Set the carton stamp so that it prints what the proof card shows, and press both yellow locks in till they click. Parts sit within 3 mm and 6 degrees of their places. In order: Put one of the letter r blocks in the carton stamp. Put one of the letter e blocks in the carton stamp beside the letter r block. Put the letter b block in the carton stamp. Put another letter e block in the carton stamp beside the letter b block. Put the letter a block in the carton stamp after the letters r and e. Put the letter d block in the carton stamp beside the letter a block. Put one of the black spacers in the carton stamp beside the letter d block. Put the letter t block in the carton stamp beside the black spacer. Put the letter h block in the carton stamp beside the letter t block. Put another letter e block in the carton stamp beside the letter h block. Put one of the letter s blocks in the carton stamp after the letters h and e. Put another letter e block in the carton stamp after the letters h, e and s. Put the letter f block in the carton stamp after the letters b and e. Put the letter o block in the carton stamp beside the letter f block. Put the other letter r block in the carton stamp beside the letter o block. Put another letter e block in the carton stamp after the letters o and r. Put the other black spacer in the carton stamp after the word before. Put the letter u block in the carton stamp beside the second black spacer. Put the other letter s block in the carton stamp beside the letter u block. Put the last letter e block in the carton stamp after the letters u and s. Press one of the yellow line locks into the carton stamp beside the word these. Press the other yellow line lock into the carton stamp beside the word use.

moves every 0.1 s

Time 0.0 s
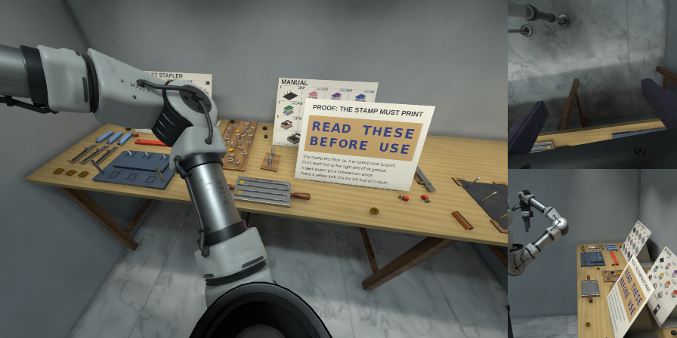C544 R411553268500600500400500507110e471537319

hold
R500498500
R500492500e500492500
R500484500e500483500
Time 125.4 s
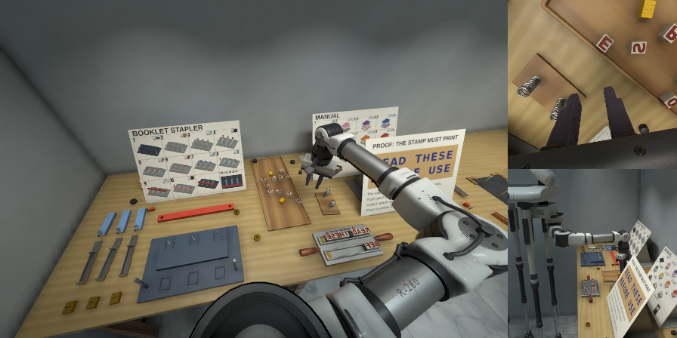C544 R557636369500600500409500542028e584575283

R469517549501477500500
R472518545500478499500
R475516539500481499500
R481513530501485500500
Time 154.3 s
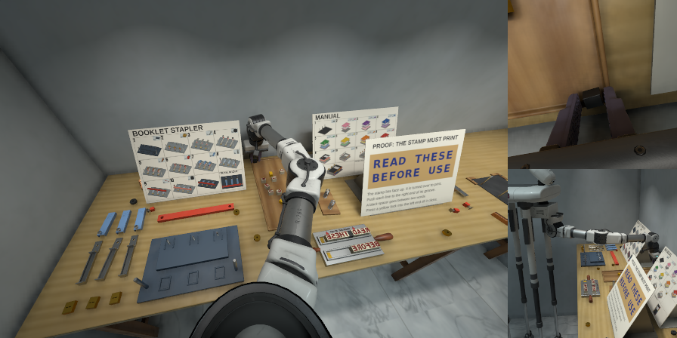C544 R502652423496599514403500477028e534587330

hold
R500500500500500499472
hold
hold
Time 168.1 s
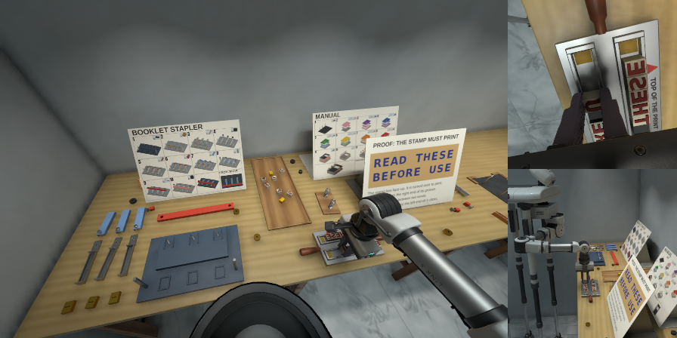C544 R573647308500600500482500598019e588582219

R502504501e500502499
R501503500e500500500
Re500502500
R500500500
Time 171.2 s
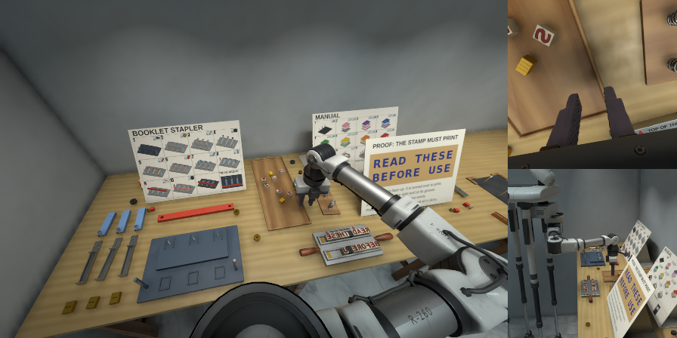C544 R550643350500600500600500507028e589584269

R480503536501542500500
R482504533501539499500
R484504529500534499500
R487504522500526500500
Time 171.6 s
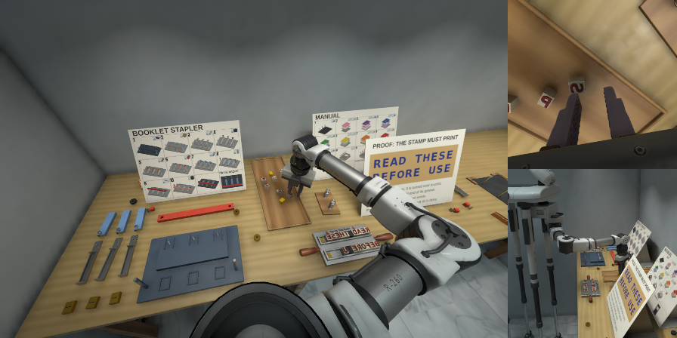C544 R541645365500600499585499448028e584585284

R491504515501518500500
R495502508501511500500
R498501504500505500500
R499500502500502500500
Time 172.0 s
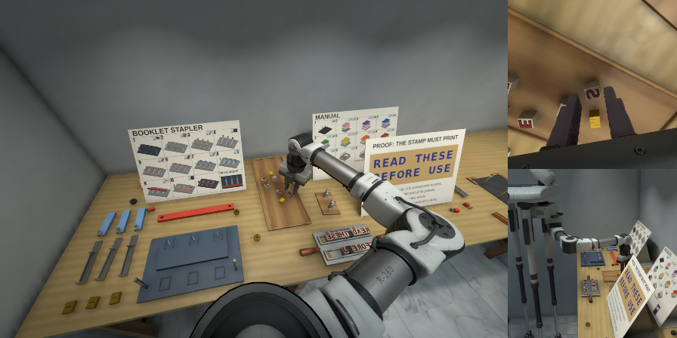C544 R539646368500600499577500436028e581585289

hold
hold
R501500500
hold
hold
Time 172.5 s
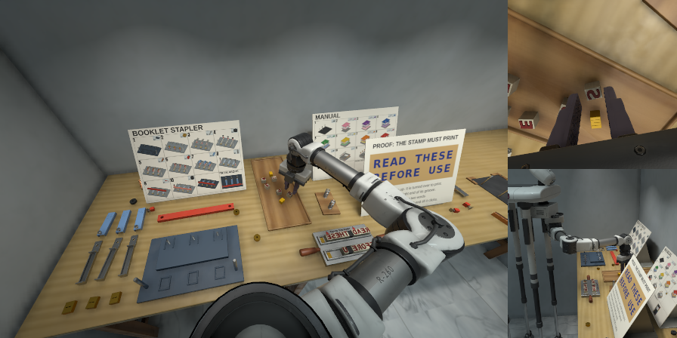C544 R539646368500600500577500436028e581585289

R500506500e500507499
R501513499
R501515499
R500512500
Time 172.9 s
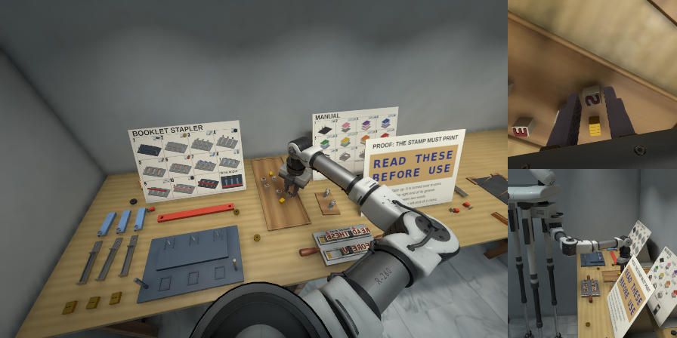C544 R539650368500600500577500436028e581589289

R499508500
R500505500
hold
hold
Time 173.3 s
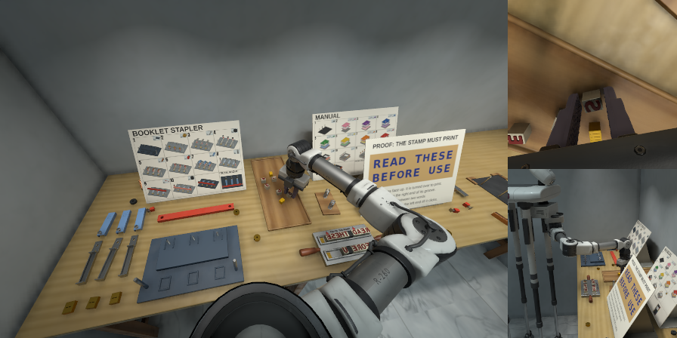C544 R539652368500600500577500436028e581590289

R500500500500500500472
hold
hold
hold
hold
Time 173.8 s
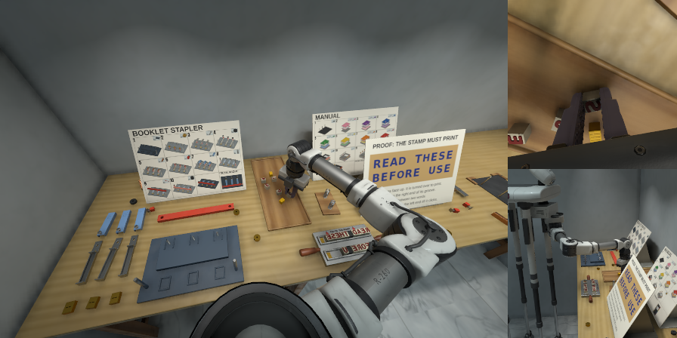C544 R539652368500600500577500436019e581590289

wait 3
R500495500
R500489500
R500482500
R500480499500498500500
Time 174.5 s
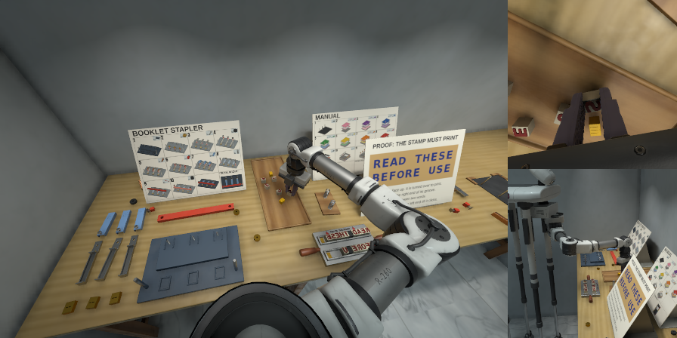C544 R539649368500600500577500436019e581587289

R504485491500489500500
R509491482500479500500
R513493474500470500500
R515493468499463500500
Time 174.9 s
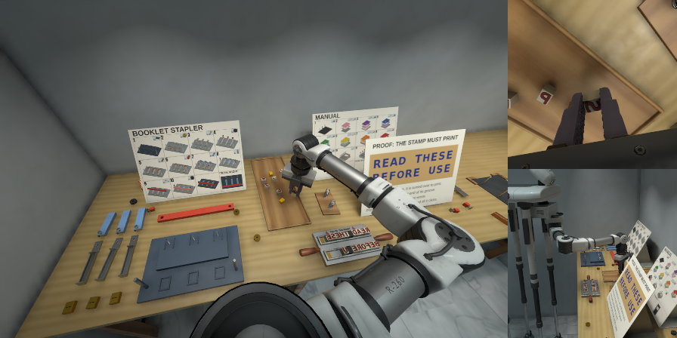C544 R543643361500600500592500460019e585584282

R517494464499459500500e514498463
R518496463499458501500
R517498463499458501500
R517498463500458500500
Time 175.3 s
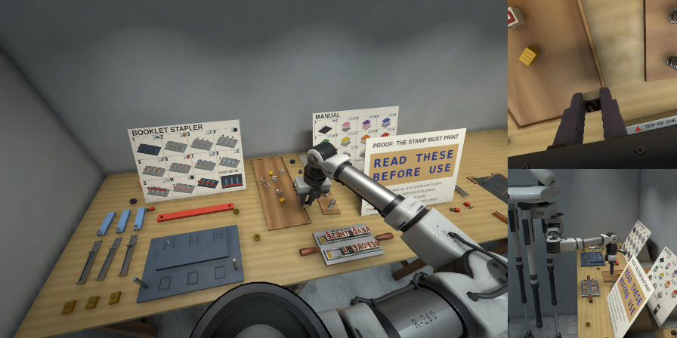C544 R549640348500600500599500512019e590582265

R518499463500458500500
R518500463499458500500
R518500463499458500500
R518500463499457500500
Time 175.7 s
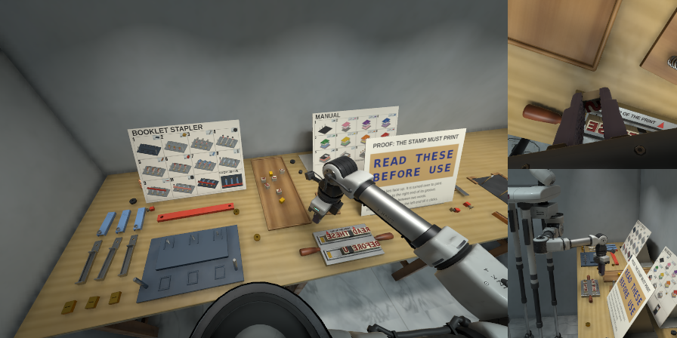C544 R557640330500600500568499573019e592581247

R518501463499457500500
R517501464499458500500
R516501467499461500500e494505460
R514502470500466501500e492505465
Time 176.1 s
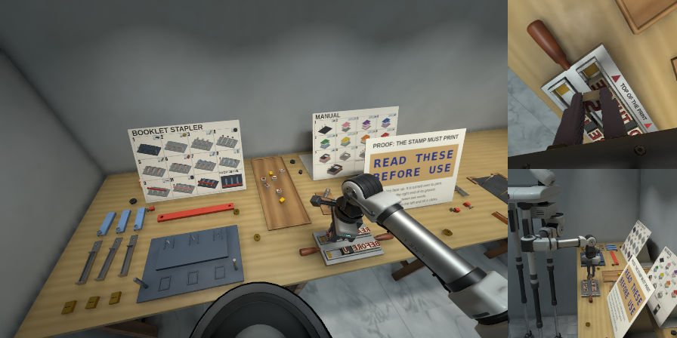C544 R564641316501600500520500598019e591582228

R511503477500474501500e493501473
R507503484500482500500e495499481
R504501491499489500500e498499491
R502500496499494500500e498500496
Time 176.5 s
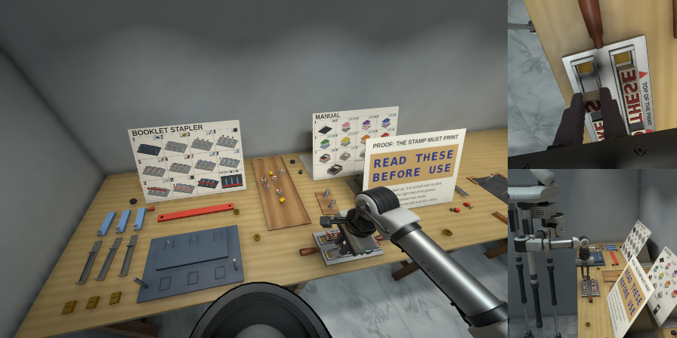C544 R568641307500600500484500599019e588581219

R501500499
hold
hold
hold
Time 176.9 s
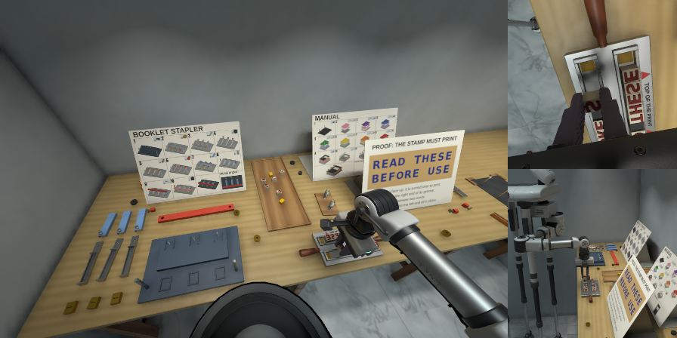C544 R568643307500600500482500598019e588584219

R500506500
R500512500
R500514500
R500512500501500500500
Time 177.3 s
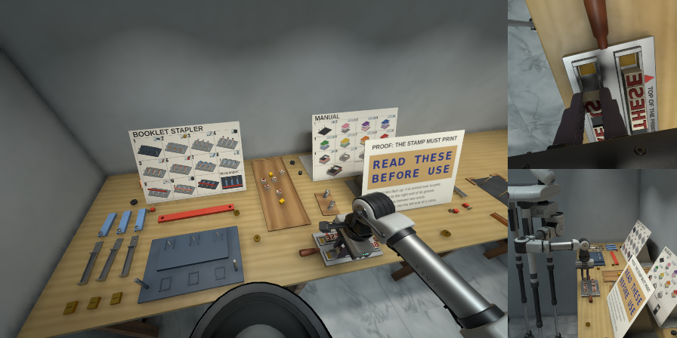C544 R568647307500600499482501598019e588585219

R502509500
R503506500
R502504501
R501503501
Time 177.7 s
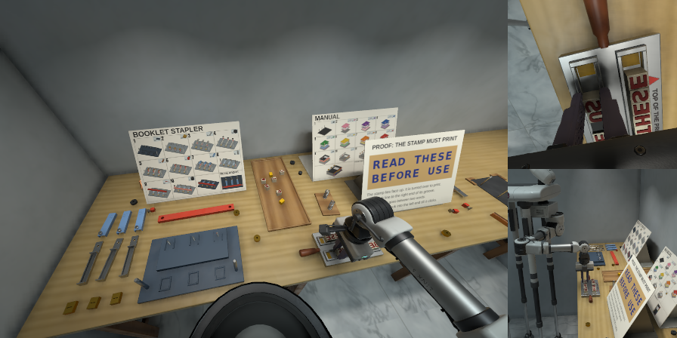C544 R569650307500600500482500598019e588587219

hold
R500501500
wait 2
R500500500500500500515
R500500500500500500509
hold
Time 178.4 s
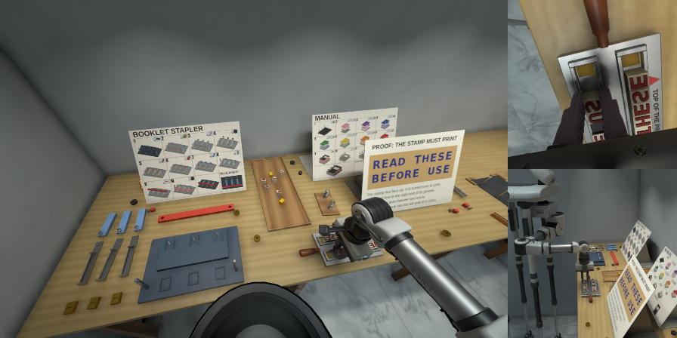C544 R569651307500600500482500598019e588587219

hold
hold
hold
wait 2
R500496500
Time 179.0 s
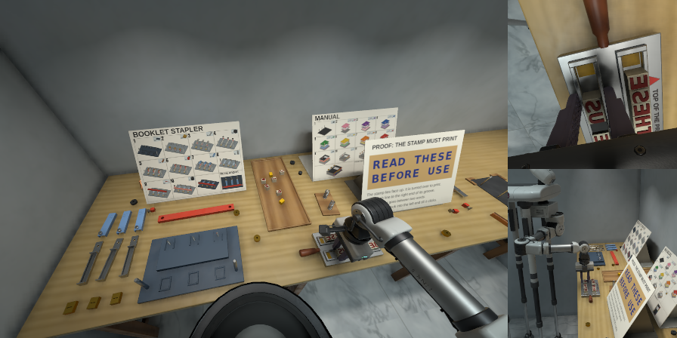C544 R569651307500600500482500598028e588587219

R500491500
R500487500
R499487501500502500500
R493490509500510500500
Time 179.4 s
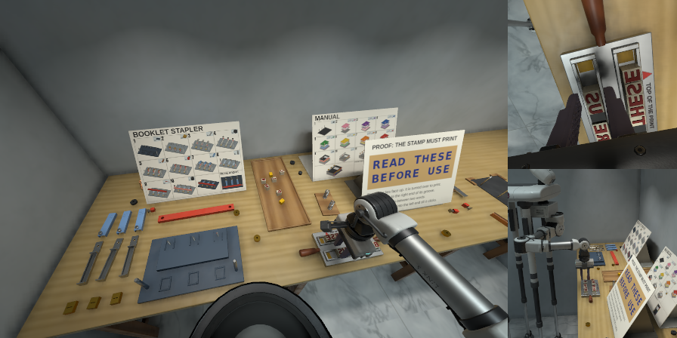C544 R569646307500600501483499599028e588585219

R486494519499520500500
R479497529499530500500
R475498535500537500500
R472499537501540500500
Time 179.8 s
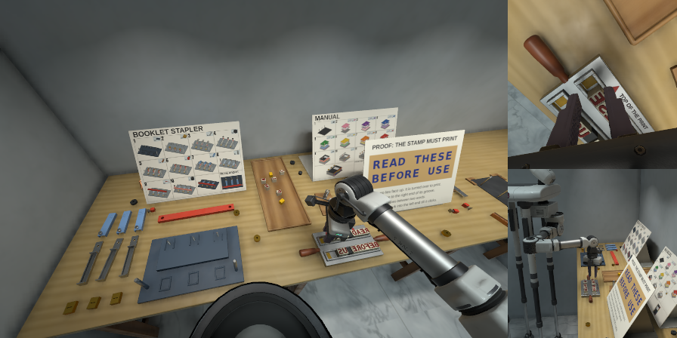C544 R560644320500600500531500595028e591584234

R472499538501541500500e503507549
R471500539500541500500
R471500539500542500500
R471500539501542499500
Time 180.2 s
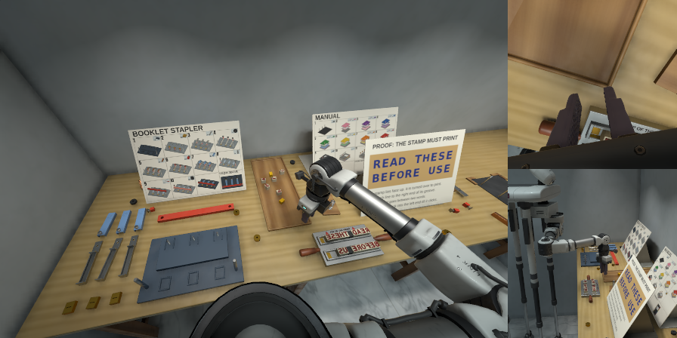C544 R547643337500600500580500560028e592585256

R472500538501542499500
R472500538501542500500
R472500539501541500500
R471500539500541500500
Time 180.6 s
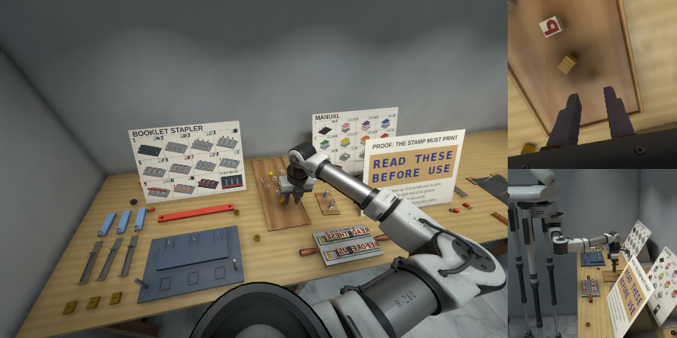C544 R537643351500600500599500511028e587586277

R471501538500542500500
R472502538501542500500e478505542
R472503538501541500500e477508538
R474504535501538500500
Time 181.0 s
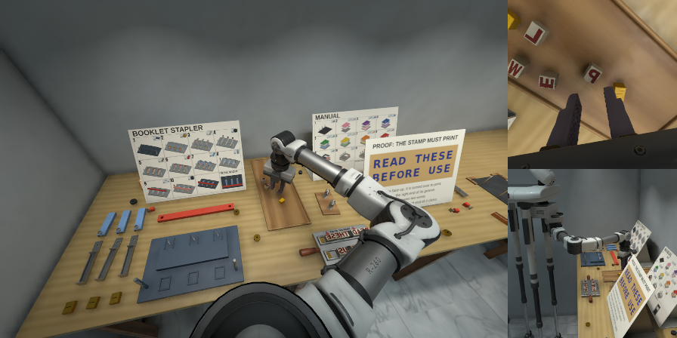C544 R523644370500600499584500445028e577588295

R477504531501534499500
R483505523501526499500
R488504516501517500500
R493502509501510500500
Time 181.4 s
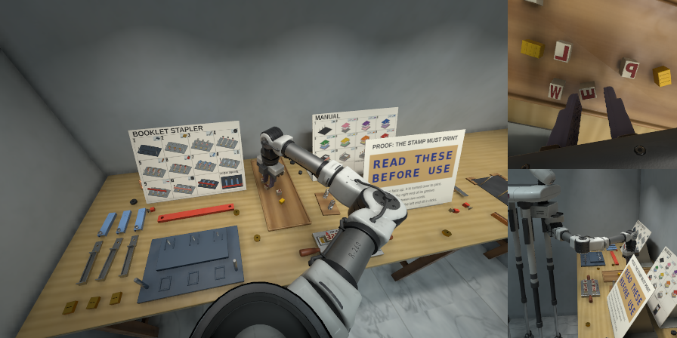C544 R517646378500600500562499422028e569589305

R497501505501506500500
hold
hold
hold
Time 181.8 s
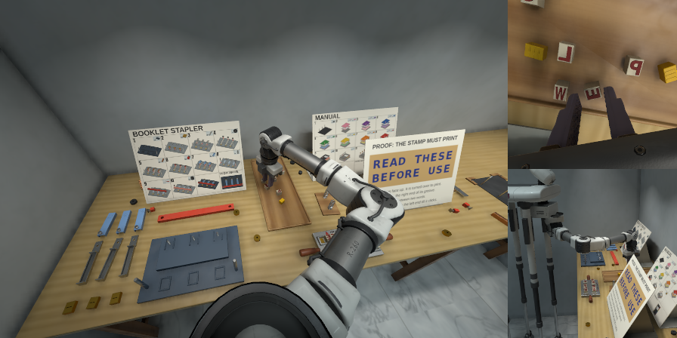C544 R516646380500600500558500418028e568589306

R500506500
R500512500
R501514500
R501512500
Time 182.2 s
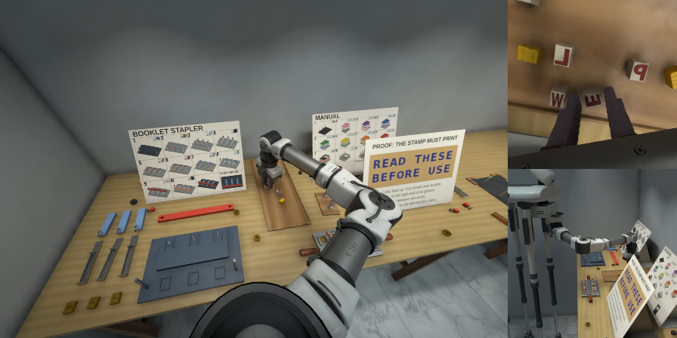C544 R516651380500600500558500418028e568591306

R500508500
R500505500
hold
hold
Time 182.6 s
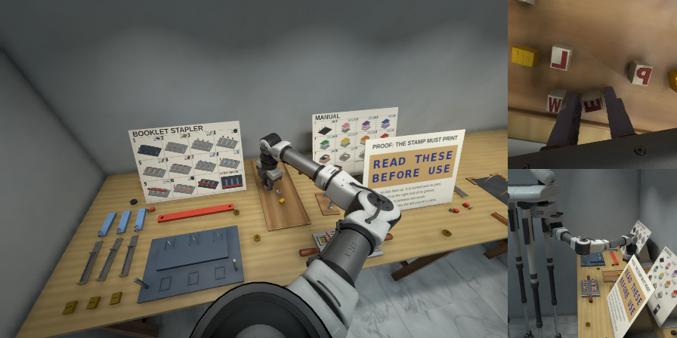C544 R516653380500600500558500418028e568592306

R500500500500500500472
hold
hold
hold
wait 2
